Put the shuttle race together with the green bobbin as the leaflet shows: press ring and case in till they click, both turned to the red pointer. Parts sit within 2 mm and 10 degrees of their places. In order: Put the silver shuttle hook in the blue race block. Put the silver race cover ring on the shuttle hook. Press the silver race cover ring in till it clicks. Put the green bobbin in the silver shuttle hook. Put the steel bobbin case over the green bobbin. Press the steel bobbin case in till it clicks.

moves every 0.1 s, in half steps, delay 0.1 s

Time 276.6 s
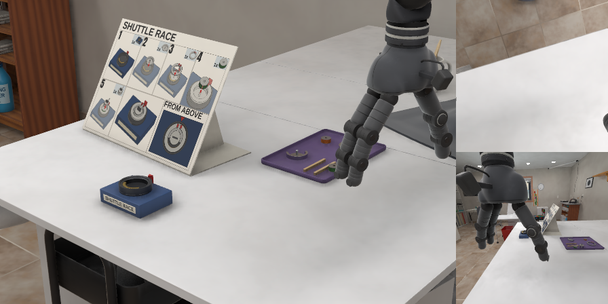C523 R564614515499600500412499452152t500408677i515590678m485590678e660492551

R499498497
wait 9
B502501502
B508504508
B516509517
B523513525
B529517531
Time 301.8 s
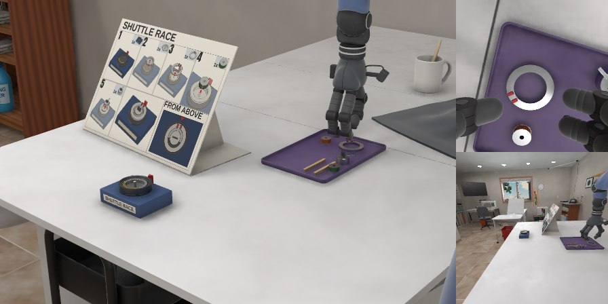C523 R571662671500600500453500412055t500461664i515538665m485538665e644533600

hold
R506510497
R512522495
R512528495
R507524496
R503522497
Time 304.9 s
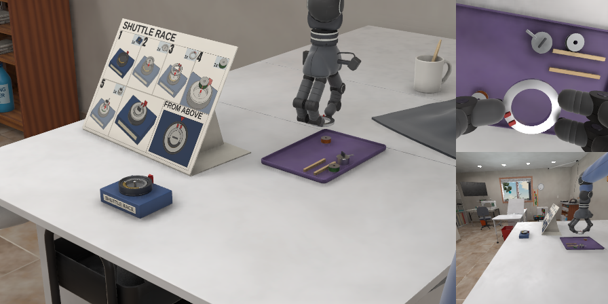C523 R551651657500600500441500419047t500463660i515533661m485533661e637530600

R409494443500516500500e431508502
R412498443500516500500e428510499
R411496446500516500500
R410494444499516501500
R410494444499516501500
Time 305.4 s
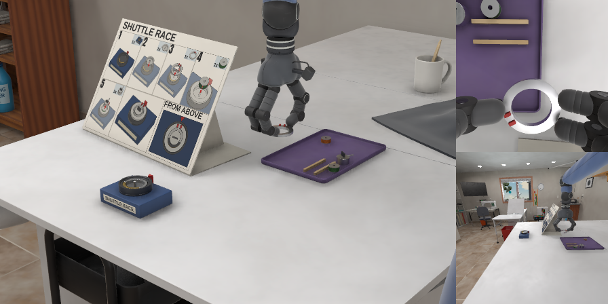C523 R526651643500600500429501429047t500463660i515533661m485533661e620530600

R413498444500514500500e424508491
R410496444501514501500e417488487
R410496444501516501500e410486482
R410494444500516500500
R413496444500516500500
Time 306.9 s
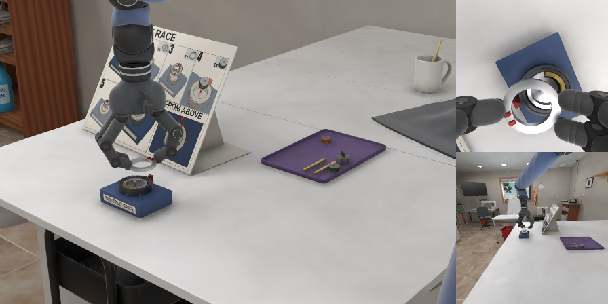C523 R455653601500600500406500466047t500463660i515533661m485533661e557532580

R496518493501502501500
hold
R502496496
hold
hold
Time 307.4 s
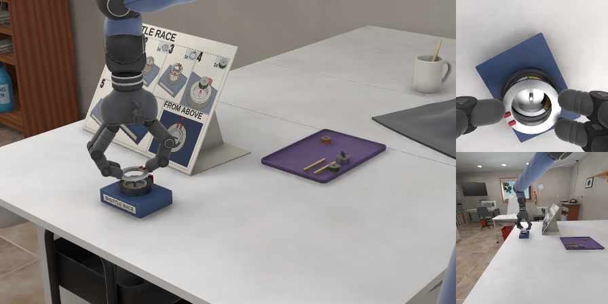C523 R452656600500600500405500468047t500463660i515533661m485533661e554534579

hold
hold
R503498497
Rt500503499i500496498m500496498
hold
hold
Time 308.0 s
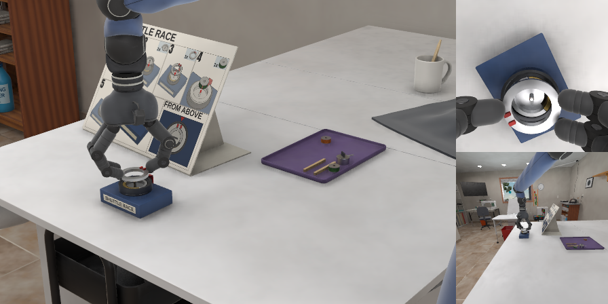C523 R452657600500600500405500468047t500463660i515533661m485533660e554534579

R502500496
R503506497
R503508497
R502506496
R500506497
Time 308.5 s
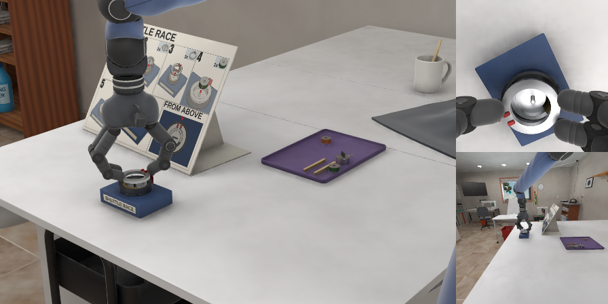C523 R453658600500600500405500468047t500462661i515532660m485532660e555535579

R500506497
R502506496
R502506496
hold
hold
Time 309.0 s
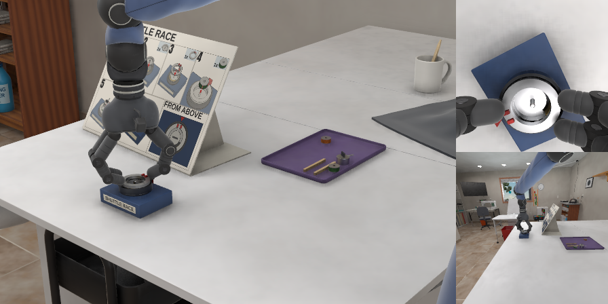C523 R453660600500600500405500468047t500463660i515533660m485532660e554537579

Rt500503499i500497499m500498499
Rt500501500i500499500m500499500
Rt500499501i500501500m500501500
Rt500498504i500502502m500502501
Rt500496505i500503503m500503502
Rm500503502
Rt500496504
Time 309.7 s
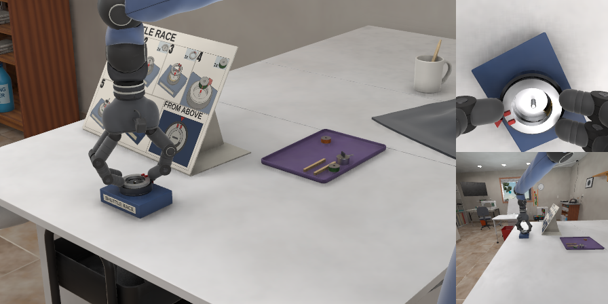C523 R453661600500600500405500468050t500462662i515535662m485534661e554537579

Rt500495503m500501501
Rt500494503
Rt500494501
Rt500496500
R502498496t500497499
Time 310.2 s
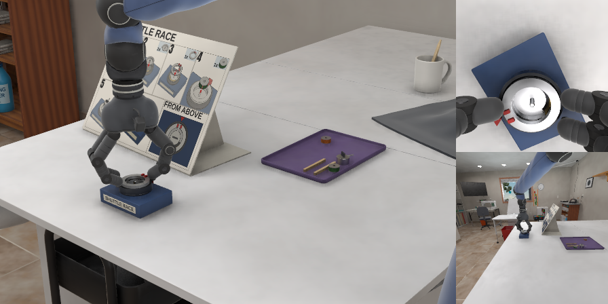C523 R453660600500600500405500468052t500461664i515536663m485536662e554537579

R502488496t500498499
R502482496t500501498i500501501m500501502
R502480496500502500500t500506497i500496497m500496498
R502486496500514500500t500515496i500488497m500488497
R500490497500526500500
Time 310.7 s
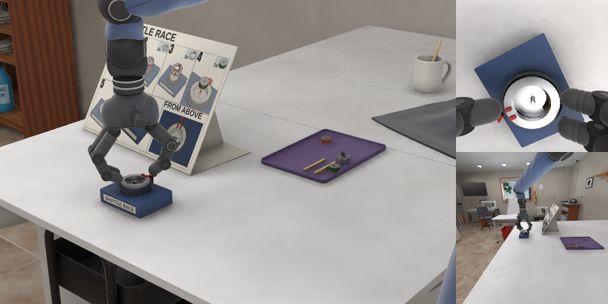C523 R453658600500600500405500469053t500461661i515536663m485536663e555536579

R501498499500530500500i500494499m500494499
R500500497500528500500i500496500m500496500
R502502496500518500500t500503500i500499500m500499500
Rt500505499i500498499m500498499
Rt500498500i500499500m500499500
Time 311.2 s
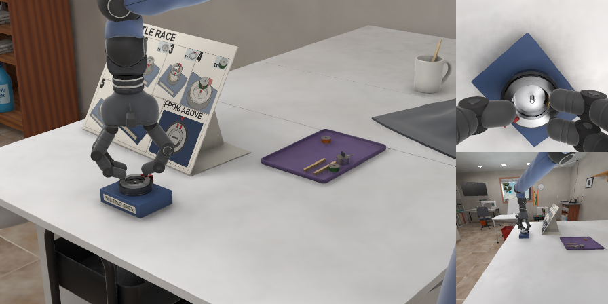C523 R453658600500600500400500491028t500474658i515525660m485525660e555538580

Rt500499499i500497499m500497499
Rt500498501i500500501m500500501
R500500497t500502500i500499500m500499500
R500504497t500500501
R502506496t500501500
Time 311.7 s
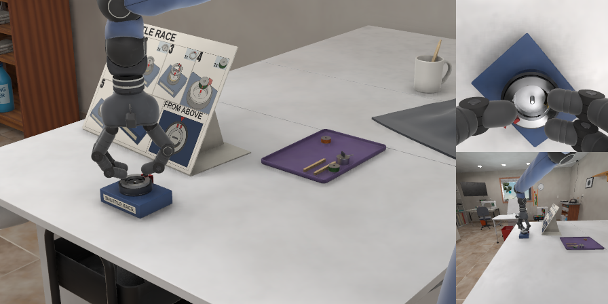C523 R453658599500600500400500491026t500475658i515523660m485523660e555538580

R502506496
R500508497
R500510497
R500510497
R502514496t500500501m500501501e485510492
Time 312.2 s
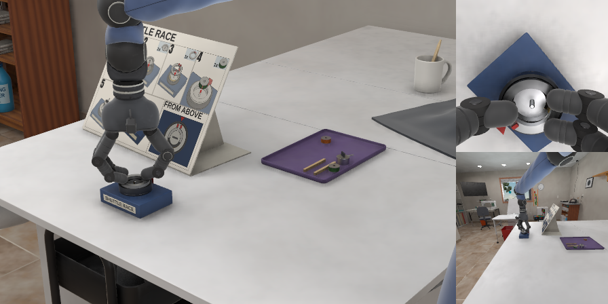C523 R453661599500600500400500491024t500475658i515523659m485522659e555540579

R502518496i500501501
R502524496
Ri500501502
hold
R502512496t500502501i500500501m500500501
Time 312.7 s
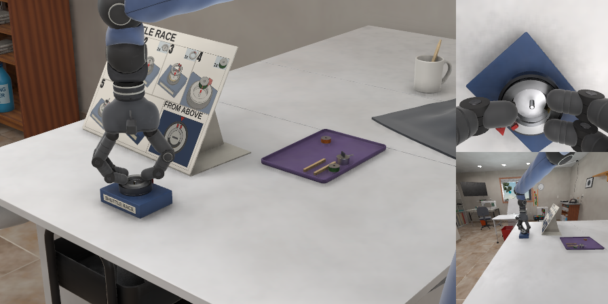C523 R453661600499600500400499491025t500475657i515522659m485522659e554540579

R502504496t500502500i500499500m500499500
R502492496
R502480496t500502500
R502468496
R503464494t500499501i500501501m500501501
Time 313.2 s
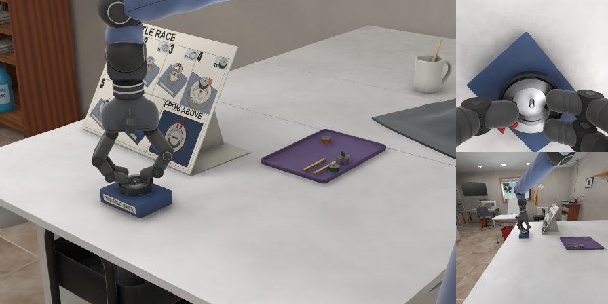C523 R453660600500600500400500491022t500477657i515522659m485522659e555539579

R503478494
R502492496
hold
hold
R506480500
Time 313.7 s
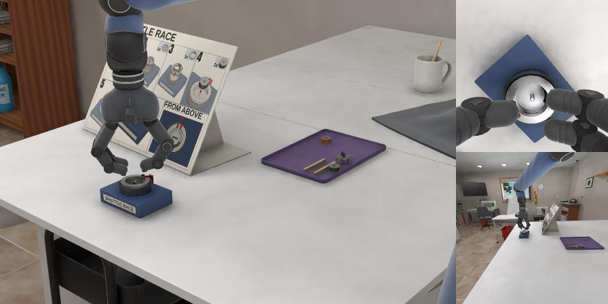C523 R453656599500600500400500491024t500476658i515522660m485522660e555536580

R517464503501502499500t500501500e504474502
R548470513e535470520
R576486523500502500500e565486535
R596496533
R599498533499502499500
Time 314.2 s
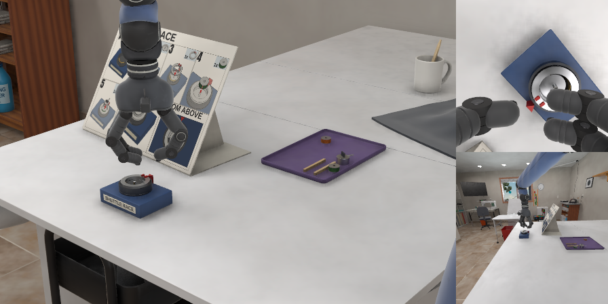C523 R462651603500600501400500493023t500477658i515523660m485522660e565530585

R598498532499504499500
R598498532e587498532
R598496532500504500500e585496527
R599496534e588500525
R599498534499502499500e584504520
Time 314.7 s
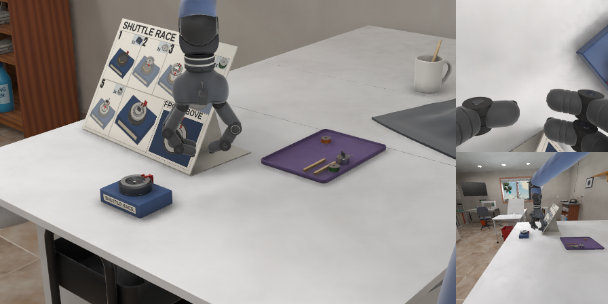C523 R489651613500600501400500495023t500477658i515523660m485522660e591529595

R599496534499504499500e580502516
R599496534e583500513
R599498534500502500500
R599498533500504500500
R599496533
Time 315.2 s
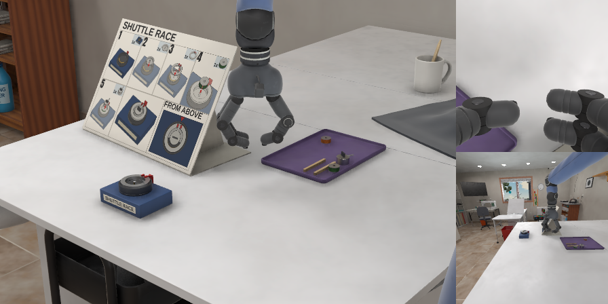C523 R517651623499600500400499498023t500477658i515523660m485522660e617528600

R598496532499502499500e578504502
R598496532499504499500e572502499
R598498532e572502496
R596504531501502499500e571510494
R581522526501502499500e553516495
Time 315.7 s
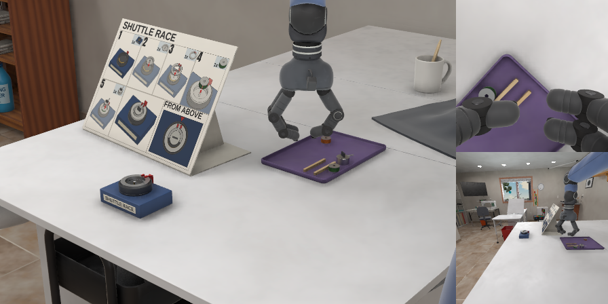C523 R544651633500600500400500501023t500477658i515523660m485522660e641528600

R560540521500502500500
R534546510
R514536503t500499500
R502518496
R499502496
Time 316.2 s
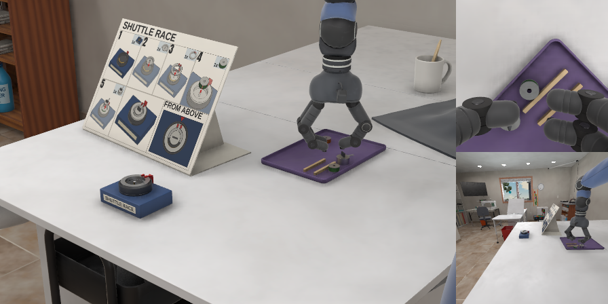C523 R558661638500600500400500502023t500477658i515523660m485522660e650533599

hold
R502496496
hold
hold
hold
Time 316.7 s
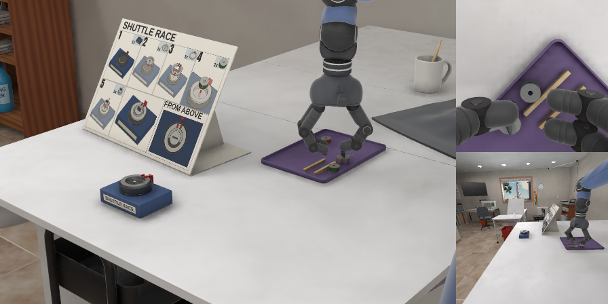C523 R558662638500600500400500502024t500476658i515523660m485522660e650533599

R497496497
hold
hold
hold
R506510495
R509524492
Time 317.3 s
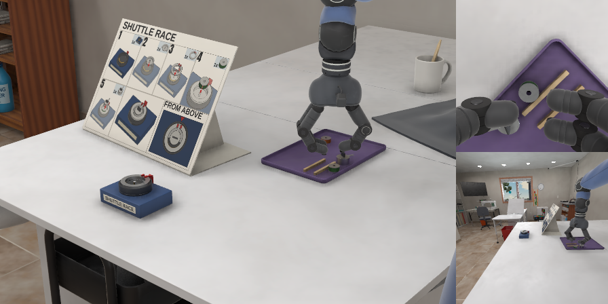C523 R557662638500600500400500502024t500476658i515523660m485522660e650533599

R507528493500502500500
R503526494
R502522496
R500518497e487506501
R500510497
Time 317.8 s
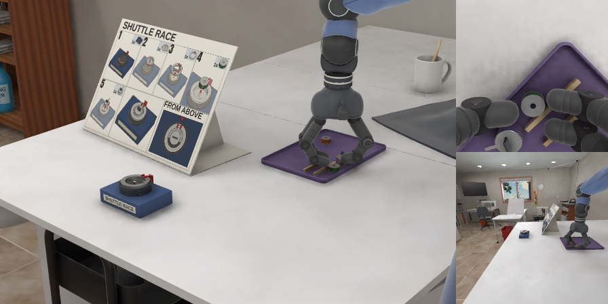C523 R559669637500600500400500503024t500476658i515523660m485522660e650537599

hold
Rt500500501m500500501
Rt500504501i500496501m500496501
hold
Rt500504500i500495500m500495500
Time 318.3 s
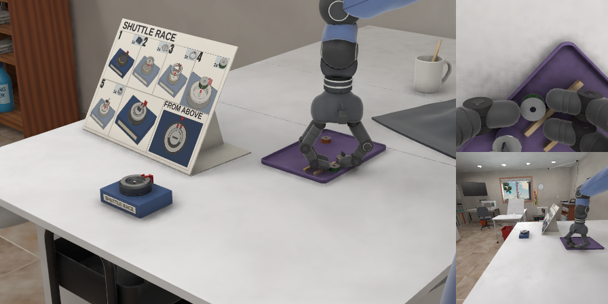C523 R559671637500600500400500503020t500479658i515521660m485521660e649536599

Rt500503500i500494500m500495500
Rt500503500i500494500m500495500
Rt500498500i500499500m500499500
Rt500500499i500499498m500499499
Rt500502498i500498497m500498498
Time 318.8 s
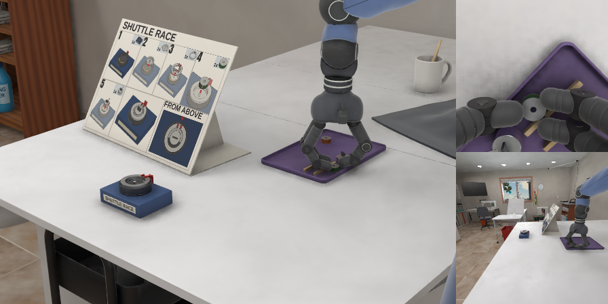C523 R559671637500600500400500503013t500480659i515516661m485516660e649536599

Rt500504498i500497498m500497498
hold
Ri500496499
hold
R500494497m500496499
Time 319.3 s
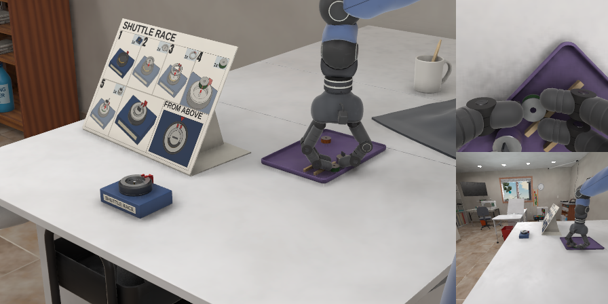C523 R559671637500600500400500503013t500480658i515516660m485516660e649536599

R500488497
R500480497
R502476496
R502480496
hold
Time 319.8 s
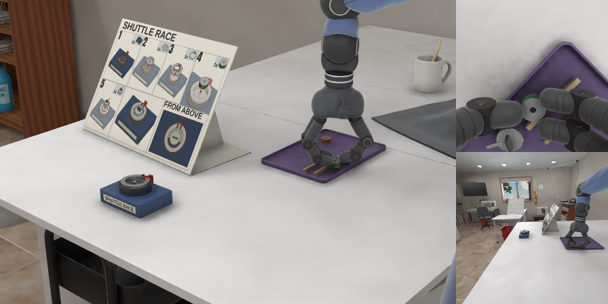C523 R559668637500600500400500503013t500480658i515516660m485516660e650535599

hold
hold
R497478497
R496456496
R483434491
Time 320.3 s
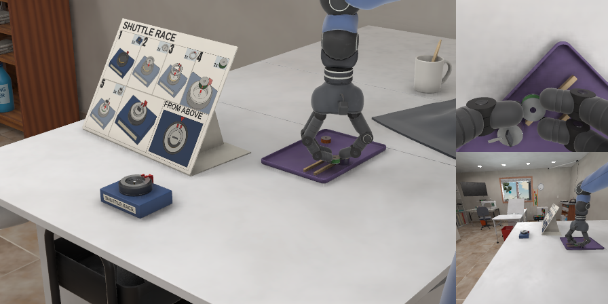C523 R559665637500600500400500503013t500480658i515516660m485516660e651535599

R465426483
R440442474500502497500e449478507
R419464469500504497500e426482508
R406482467500506500500e419492507
R405492465500504500500
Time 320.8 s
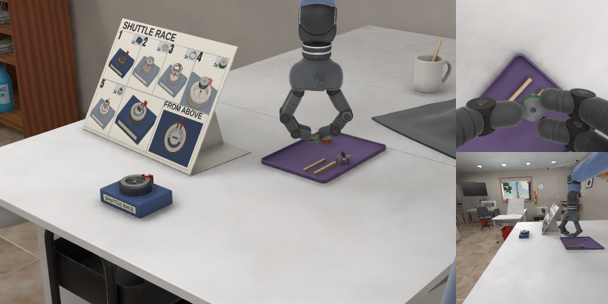C523 R544651632500600500400500505013t500480658i515516660m485516660e643529600

R407494464500504500500
R407494464500504500500
R407498461500504500500e408506498
R405498462501504501500e411504495
R405496462501504501500e410504491
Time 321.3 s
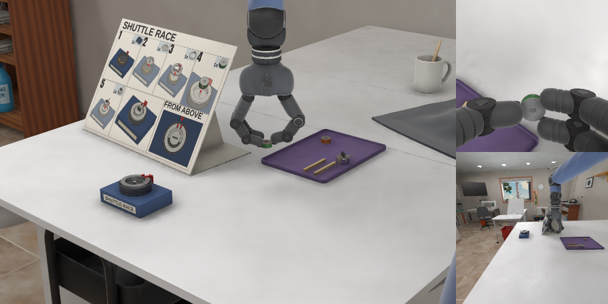C523 R518651622500600500400500509013t500480658i515516660m485516660e619529600

R407498461500506500500
R405496462
R405494465501504501500
R407496464501504501500e403496475
R407498461501506501500e401482469
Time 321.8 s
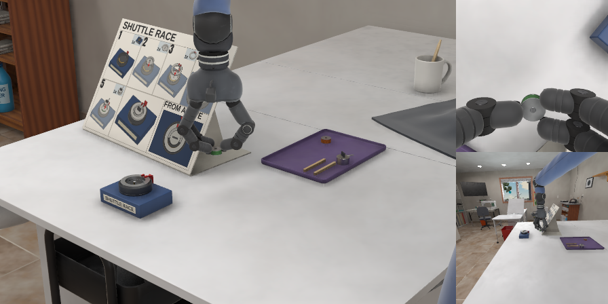C523 R491651613500600500401500514013t500480658i515516660m485516660e595530596

R405494462e399492465
R407494464501504501500e404512464
R407498464501504501500e407516461
R411500465501504501500
R422504469501504501500
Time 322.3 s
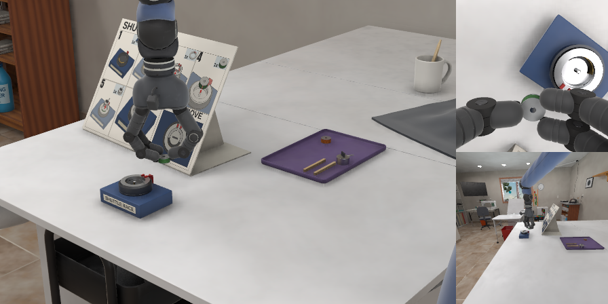C523 R465651604500600500402500518013t500480658i515516660m485516660e569528587

R439510475501504501500
R461520482
R479522489
R493514495
hold
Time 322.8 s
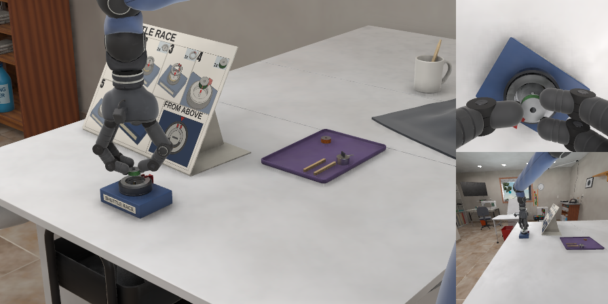C523 R453656599500600500402500520013t500480658i515516660m485516660e555533579

R502496496
hold
hold
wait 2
R503498497
hold
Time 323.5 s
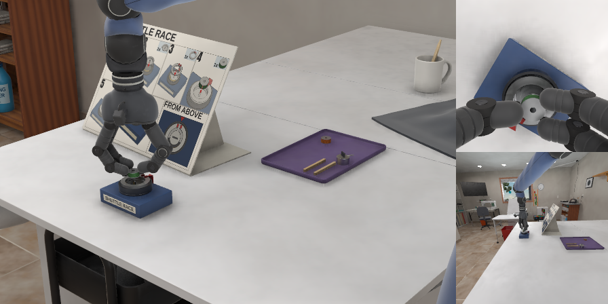C523 R453656599500600500402500520013t500480658i515516660m485516660e555534579

hold
hold
R502502496t500504499i500496498m500496497
R502508496
R502510496
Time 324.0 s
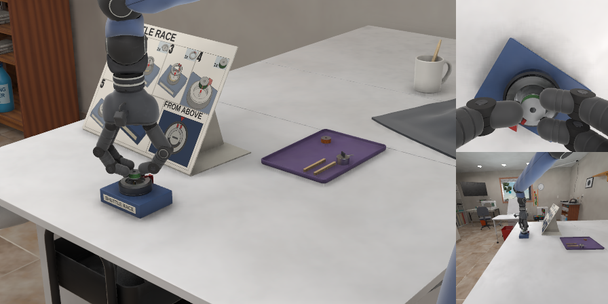C523 R453657599500600500402500520013t500480659i515516660m485516660e555534579

R500508497
R500508497
R500506497
R502502496
hold
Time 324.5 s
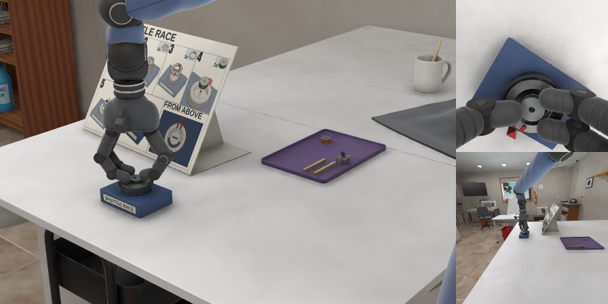C523 R453660599500600500402500520013t500480659i515515660m485516659e554536579

hold
R501498499
Rt500504498i500498499m500498499
Rt500501500i500499500m500499500
Rt500499500i500501500m500501500
Rt500497500i500502500m500502500
